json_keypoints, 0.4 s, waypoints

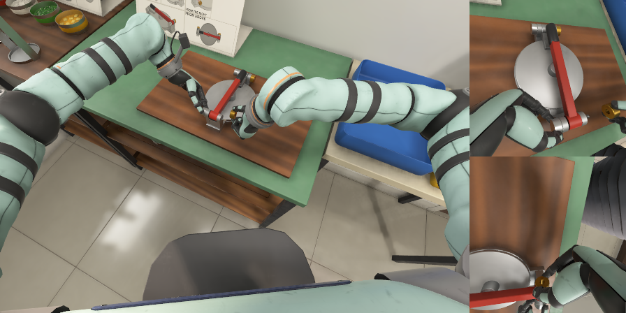R 462 -39 96, 81 39 -43, -53 17 -83, 7, tips 13 26 104, 13 53 105, 6 38 52. L 509 44 66, -84 -34 -42, -53 33 78, 8, tips 13 -25 104, 14 -53 105, 5 -38 53. Base. Head -5 54. Camera 154 -6 502, 43 -5 -90, -8 -100 2
{"right": {"points": [364.8, -85.4, 148.0, 469.5, -41.2, 107.2, 455.3, -36.6, 84.6], "thumb": [13.1, 25.8, 104.2], "index": [12.7, 53.1, 105.1], "middle": [5.5, 38.0, 52.2]}, "left": {"points": [610.0, 85.4, 116.6, 501.9, 48.8, 76.9, 516.9, 39.6, 54.7], "thumb": [13.4, -24.6, 104.3], "index": [13.9, -53.3, 105.2], "middle": [5.5, -37.8, 53.0]}, "base": [0.0, 0.0, 0.000], "head": [-0.085, 0.946]}

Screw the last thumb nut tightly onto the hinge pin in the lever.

{"right": {"points": [350.5, -65.7, 103.6, 461.8, -31.1, 73.5, 453.7, -26.0, 55.9], "thumb": [14.0, 41.7, 99.2], "index": [15.2, 37.2, 99.3]}, "left": {"points": [609.6, 84.6, 116.7, 503.6, 46.7, 73.8, 514.2, 40.1, 58.2], "thumb": [15.7, -39.5, 99.9], "index": [14.9, -37.8, 99.5], "middle": [5.5, -37.8, 52.9]}, "base": [-0.1, 0.0, 0.000], "head": [-0.086, 0.943]}
